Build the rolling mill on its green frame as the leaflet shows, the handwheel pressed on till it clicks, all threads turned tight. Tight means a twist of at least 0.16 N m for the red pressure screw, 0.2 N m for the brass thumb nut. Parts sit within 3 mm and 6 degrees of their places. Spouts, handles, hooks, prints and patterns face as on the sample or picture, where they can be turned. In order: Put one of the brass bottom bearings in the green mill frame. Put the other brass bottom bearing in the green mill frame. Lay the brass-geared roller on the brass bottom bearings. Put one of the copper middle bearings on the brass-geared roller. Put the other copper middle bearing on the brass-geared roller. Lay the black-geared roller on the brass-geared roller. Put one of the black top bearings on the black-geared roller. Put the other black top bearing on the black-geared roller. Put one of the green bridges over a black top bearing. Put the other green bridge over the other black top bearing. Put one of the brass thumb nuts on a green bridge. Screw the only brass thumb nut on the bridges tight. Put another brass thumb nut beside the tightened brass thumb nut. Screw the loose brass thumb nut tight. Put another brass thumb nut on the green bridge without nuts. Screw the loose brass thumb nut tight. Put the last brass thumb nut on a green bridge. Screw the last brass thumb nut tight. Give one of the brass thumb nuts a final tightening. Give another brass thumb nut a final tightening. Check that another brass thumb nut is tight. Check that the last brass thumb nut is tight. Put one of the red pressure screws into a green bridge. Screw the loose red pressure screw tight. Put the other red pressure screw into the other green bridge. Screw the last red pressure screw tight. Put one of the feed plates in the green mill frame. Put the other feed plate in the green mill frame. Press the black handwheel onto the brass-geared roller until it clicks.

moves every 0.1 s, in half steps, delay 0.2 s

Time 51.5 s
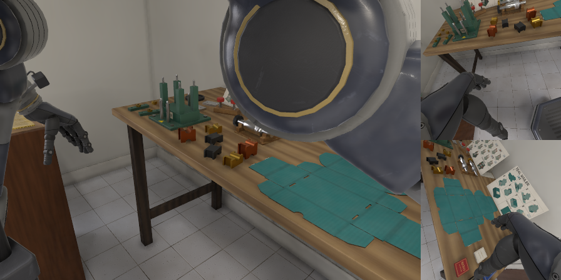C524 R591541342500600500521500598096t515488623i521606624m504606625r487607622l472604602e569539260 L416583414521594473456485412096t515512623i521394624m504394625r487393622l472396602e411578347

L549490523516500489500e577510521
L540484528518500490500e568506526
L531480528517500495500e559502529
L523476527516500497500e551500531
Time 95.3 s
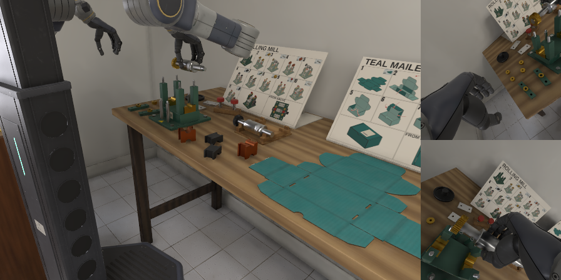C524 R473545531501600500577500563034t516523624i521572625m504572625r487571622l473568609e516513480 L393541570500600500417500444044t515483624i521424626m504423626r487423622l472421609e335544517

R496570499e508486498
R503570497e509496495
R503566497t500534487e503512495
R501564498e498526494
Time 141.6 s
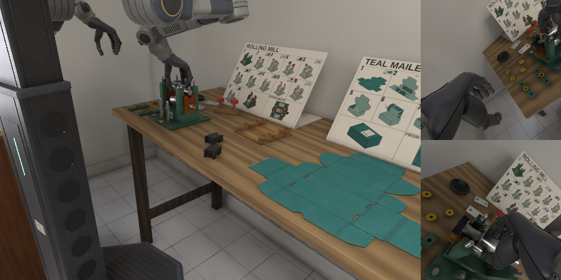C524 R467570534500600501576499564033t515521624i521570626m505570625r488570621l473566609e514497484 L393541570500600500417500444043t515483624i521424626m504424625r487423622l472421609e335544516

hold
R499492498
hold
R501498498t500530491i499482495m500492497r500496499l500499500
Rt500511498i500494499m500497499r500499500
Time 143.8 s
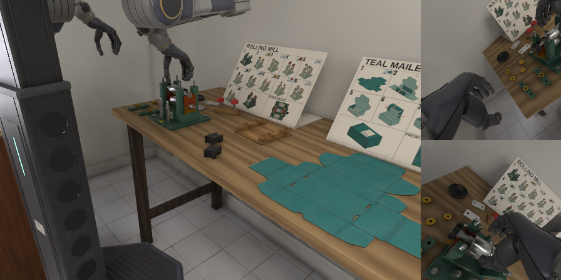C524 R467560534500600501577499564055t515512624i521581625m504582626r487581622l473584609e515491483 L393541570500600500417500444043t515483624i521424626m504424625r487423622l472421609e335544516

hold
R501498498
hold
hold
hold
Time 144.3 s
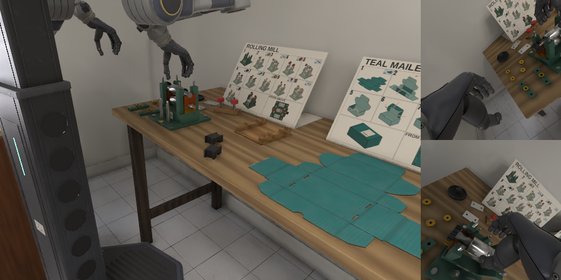C524 R467557534500600501577499564055t515512624i521581625m504582626r487581622l473584609e516490483 L393541570500600500417500444043t515483624i521424626m504424625r487423622l472421609e335544516

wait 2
Re502516499
R501498496e508542498
Re507562494
Re502570493
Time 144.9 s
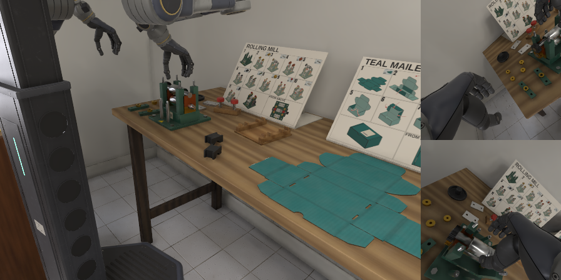C524 R467557534500600501577499564055t515512624i521581625m504582626r487581622l473584609e516494483 L393541570500600500417500444043t515483624i521424626m504424625r487423622l472421609e335544516

Re498568492
Rt500501500i500499500m500499500r500499500l500498500e495566491
R501488496500498500500t500505500i500498500r500498500e499548490
R503470491500496500500t501516498i500492499m500496499e505508494
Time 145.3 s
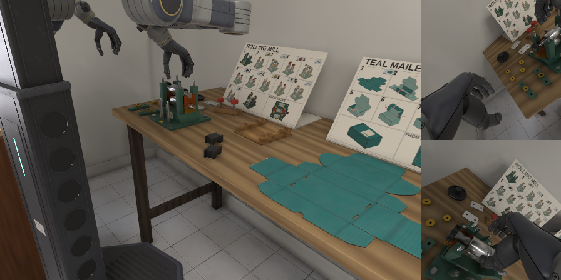C524 R467557534500600501577500564054t515512624i521581625m504582626r487581622l473583609e516509481 L393541570500600500417500444043t515483624i521424626m504424625r487423622l472421609e335544516

R513464467500480500500t500507500i500496500m500498500
R527472436500458500500t500496500i500501500
R539494413500442500500
R542518404500436500500e589502365
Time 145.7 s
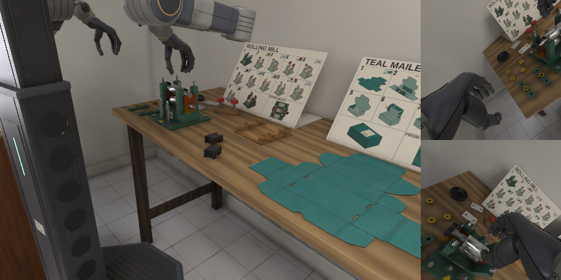C524 R470551527500600501565500576043t515520624i521577625m504579625r487580622l473582609e524509473 L393541570500600500417500444043t515483624i521424626m504424625r487423622l472421609e335544516

R541532405500436500500e581502338
R539538407500436500500e562498317
R539540407498436501500e539484301
R539540405498438499500e516460301
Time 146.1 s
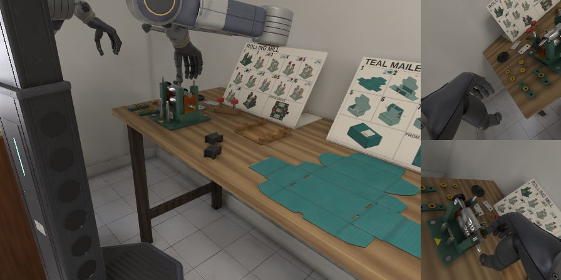C524 R479557506500600501521499598050t515515624i521579625m504579626r487580622l473582609e541510439 L393541570500600500417500444043t515483624i521424626m504424625r487423622l472421609e335544516

R537540408500438500500e491428321
R536540410498438501500e480388362
R534532423501448502500e473370424
R528524446501462502500e481386472
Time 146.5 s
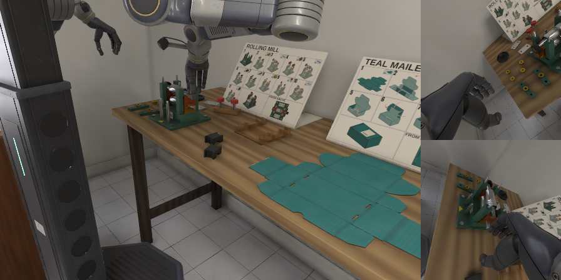C524 R485565488500600500479500598050t515514624i521579625m504579626r487580622l473582609e542501408 L393541570500600500417500444043t515483624i521424626m504424625r487423622l472421609e335544516

R524518462500472500500e485420500
R521516465499474498500e488454495
R520518461499474498500e486504467
R523522451499468498500e476562419
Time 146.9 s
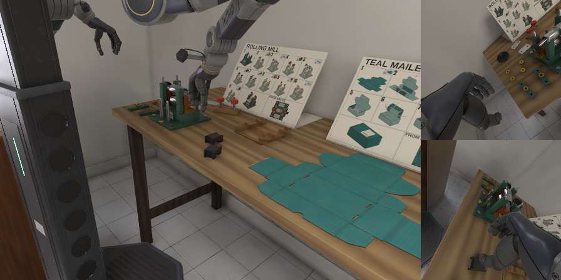C524 R491571476499600500451500587050t515514624i521579625m504579626r487580622l473582609e536476397 L393541570500600500417500444043t515483624i521424626m504424625r487423622l472421609e335544516

R525528438500458500500e462596399
R527534429502450501500e457582419
R528544427502446499500e468554449
R529550429499450498500
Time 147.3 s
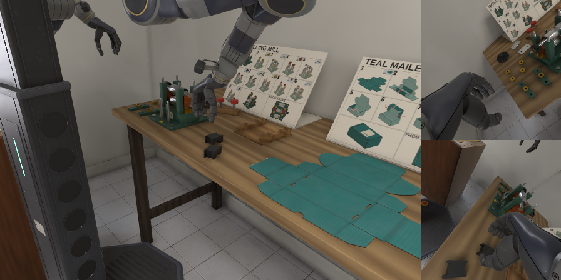C524 R496577463499600500428499570050t515514624i521579625m504579626r487580622l473582609e528492379 L393541569500600500417500444043t515483624i521424626m504424625r487423622l472421609e335544516

R521548450498464499500
R512540471498478499500
R504522486
hold
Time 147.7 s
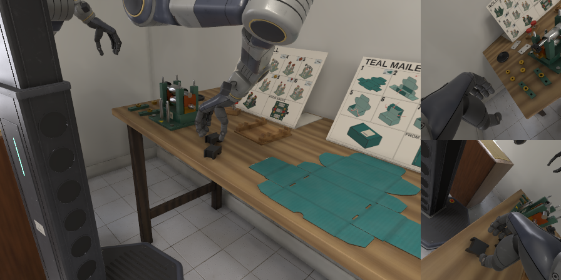C524 R501587452500600500412500547050t515514624i521579625m504579626r487580622l473582609e526499376 L393541570500600500417500444043t515483624i521424626m504424625r487423622l472421609e335544516

R499498498500500500500
hold
hold
hold
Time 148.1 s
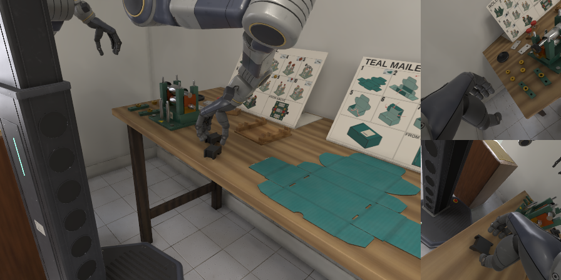C524 R501588452500600500411500547050t515514624i521579625m504579626r487580622l473582609e526500376 L393541570500600500417500444043t515483624i521424626m504424625r487423622l472421609e335544516

hold
R498500501
R498502501
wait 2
R499500498
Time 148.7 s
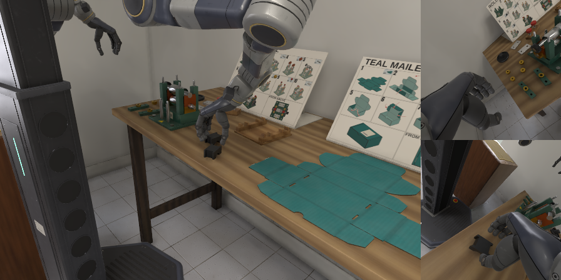C524 R501588452500600500411500547050t515514624i521579625m504579626r487580622l473582609e526500376 L393541570500600500417500444043t515483624i521424626m504424625r487423622l472421609e335544516

R499512498
R498526499
R498532499
R499530498e505514509
R499518498e504506507
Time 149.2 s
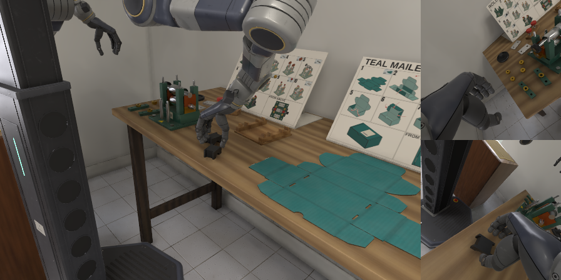C524 R501592452500600500411500546050t515514624i521579625m504579626r487580622l473582609e526504377 L393541570500600500417500444043t515483624i521424626m504424625r487423622l472421609e335544516

hold
hold
hold
Rt500505500i500495500m500495500r500495500l500494500
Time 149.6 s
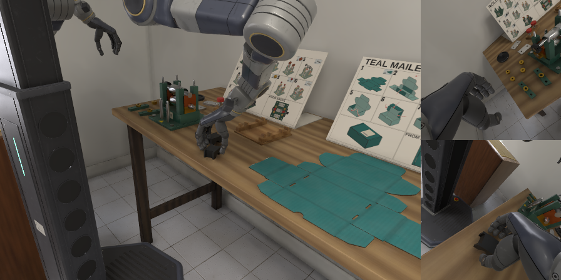C524 R501595452500600500411500547050t515514624i521579625m504579626r487580622l473582609e527504378 L393541570500600500417500444043t515483624i521424626m504424625r487423622l472421609e335544516

hold
Rt500505500i500495500m500495500r500495500l500494500
Rt500504500i500496500m500495500r500495500l500494500
Rt500503500i500496500m500495500r500495500l500494500
Rt500504500i500496500m500495500r500495500l500495500
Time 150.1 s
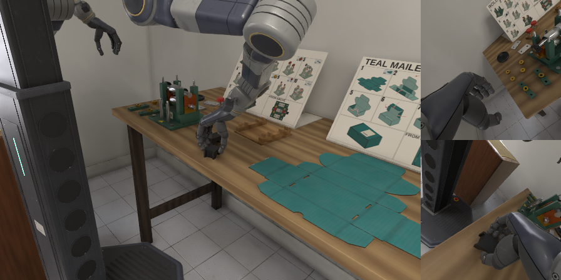C524 R501595452500600500411500547039t515519624i521574625m504574626r487574622l473575609e527504378 L393541570500600500417500444043t515483624i521424626m504424625r487423622l472421609e335544516

Rt499504500i500496500m500494500r500495500l500495500
Rt499504500i500496500m500500499r500495500l499496500
Rt499500500i500501500m500499499r500495500l499497500
Rt500509498i500497499m500497499r500499500
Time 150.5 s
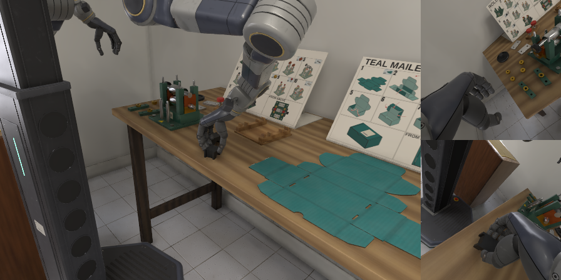C524 R501595452500600500411500547032t515522624i521570625m504569626r487569622l473569609e527504378 L393541570500600500417500444043t515483624i521424626m504424625r487423622l472421609e335544516

Rt501518496i500492498m500494499r500497499
Rt502524493i499489497m500493498r501496499
R500490500
R498472501t501523493i499488497m500493498l500498500
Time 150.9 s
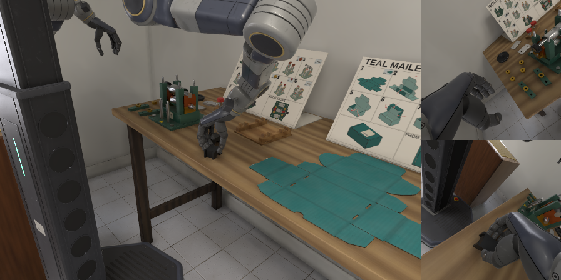C524 R501595452500600500411500546029t516524624i521569625m504568625r487566622l472566609e527504378 L393541570500600500417500444043t515483624i521424626m504424625r487423622l472421609e335544516

R491448513m500492498
R482428532500504500500e514462511
R474424552502506501500i500487497e524464531
R467428566502508501500
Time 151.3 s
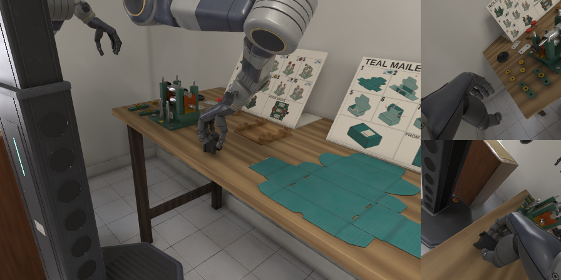C524 R500587454500600500412500547029t517525624i520569625m504567626r488565622l472564609e528499378 L393541570500600500417500444043t515483624i521424626m504424625r487423622l472421609e335544516

R463436573501508502500
R460442577501508504500
R460444577503510503500e535476575
R460444577502510501500t499522494r500497499
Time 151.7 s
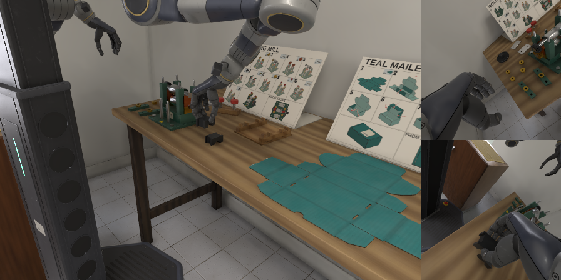C524 R493572469499600501414498552029t517525624i521569625m504567626r488565622l472564609e536494390 L393541570500600500417500444043t515483624i521424626m504424625r487423622l472421609e335544516

R460444577502510501500
R461444578503510503500e518472589
R461444578503508503500e512466590
R461444578505508503500e505464586
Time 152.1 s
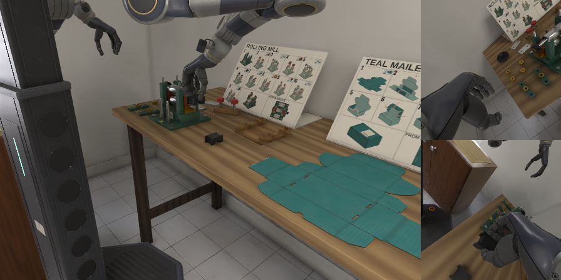C524 R485560487497600502419497558029t516524624i521569625m504567626r488565622l472564609e542487409 L393541570500600500417500444043t515483624i521424626m504424625r487423622l472421609e335544516

R461444578504510501500
R460444577502510501500e495478583
R460444577503510503500e492492579
R463446578503510503500
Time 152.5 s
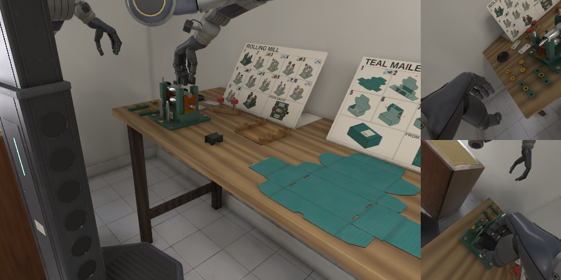C524 R477550503496600504422495562029t516524624i521568625m504567626r488565622l472564609e542480424 L393541570500600500417500444043t515483624i521424626m504424625r487423622l472421609e335544516

R465446577502510501500
R463446578502508501500e474472574
R459460579505508503500e468478576
R457486581505510503500e465486577
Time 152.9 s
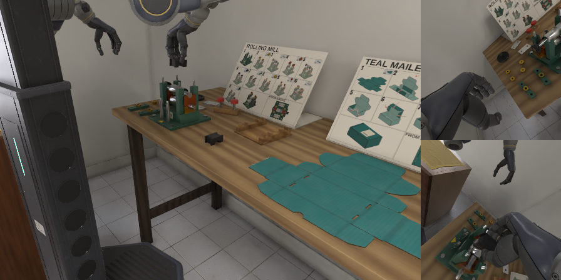C524 R469538521495600505427493568029t516524624i521568625m504567626r488565622l472564609e540476442 L393541570500600500417500444043t515483624i521424626m504424625r487423622l472421609e335544516

R466524568502510501500e469504570
R480564544502506501500e480524552
R491584519t499523493i500488497m501492496r500498500e491538534
R499582504e498540521
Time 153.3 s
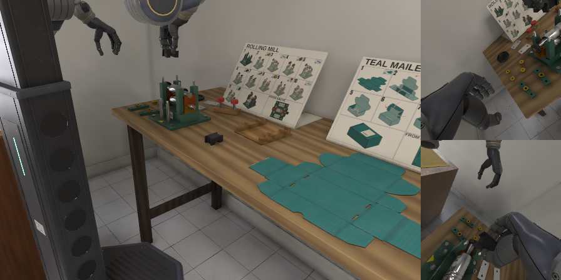C524 R460538540494600507432490573029t516524624i521568625m504567626r488565622l472564609e531475461 L393541570500600500417500444043t515483624i521424626m504424625r487423622l472421609e335544516

R501570496e498532515
R501554496
R501534496
hold
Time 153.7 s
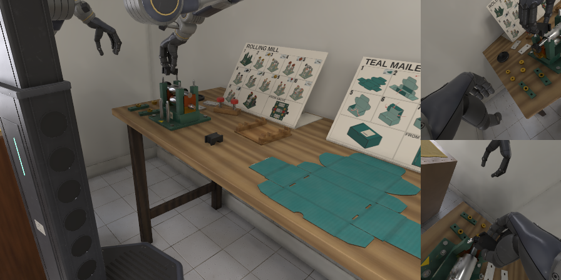C524 R459555541493599508432490573029t515524624i521568625m505568625r488566622l472564609e531483465 L393541570500600500417500444043t515483624i521424626m504424625r487423622l472421609e335544516

R501500496
hold
hold
hold
hold
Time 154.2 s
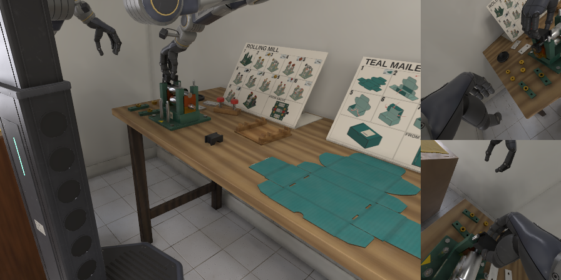C524 R459558541493599508432490573029t515524624i521568625m505568625r488566622l472564609e531484465 L393541570500600500417500444043t515483624i521424626m504424625r487423622l472421609e335544516

R501496496
hold
Rt501522493i500489497m500491497r500496499
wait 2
R499498498504500499500
R499498498505500496500
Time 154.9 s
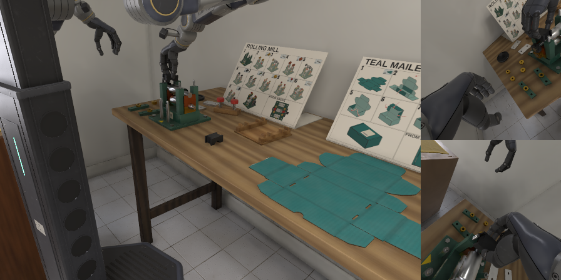C524 R459558541493599508432490573029t515524624i521568625m504567625r487564622l472564609e531483465 L393541570500600500417500444043t515483624i521424626m504424625r487423622l472421609e335544516

R497500497505498496500
R497502497505498496500
R499508496
R501512498
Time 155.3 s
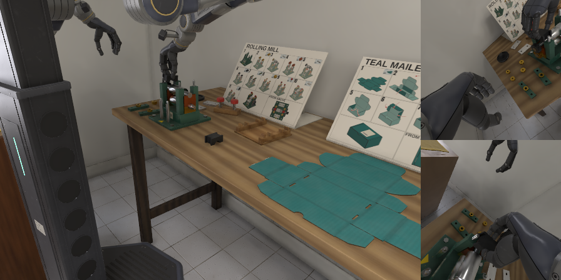C524 R459558541496599512431489572029t515525624i521568625m504568626r487563621l472564609e530482465 L393541570500600500417500444043t515483624i521424626m504424625r487423622l472421609e335544516

R501510498
hold
R499498496
hold
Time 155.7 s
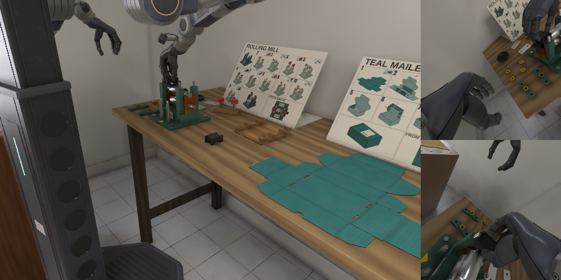C524 R459561542496599512431489572029t515525624i521568625m504568626r487563621l472564609e530483466 L393541570500600500417500444043t515483624i521424626m504424625r487423622l472421609e335544516

hold
hold
R497500497506498498500
R497502497510496497500
R498502499508496498500
